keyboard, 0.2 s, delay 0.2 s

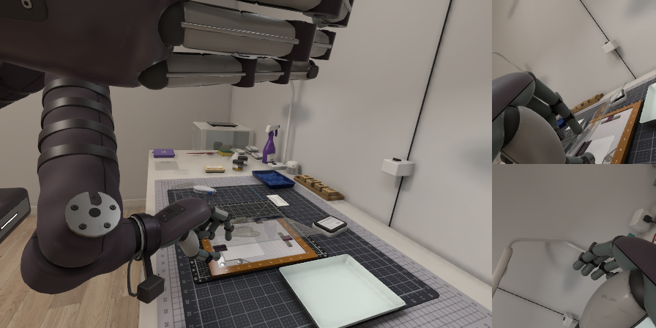R -18 -70 193, 45 -14 88, 89 10 -44, 114, tips 15 -24 137, 21 109 141, 4 109 141, -13 110 136, -28 111 118. L -25 277 399, 47 73 49, -47 68 -56, 12, tips 15 -22 140, 15 -61 141, 7 -35 80, -9 -32 70, -22 -32 63. Camera 366, 2 27 96, 100 -8 0

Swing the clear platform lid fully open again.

L> f11 s1 i1 e1 l1 x2
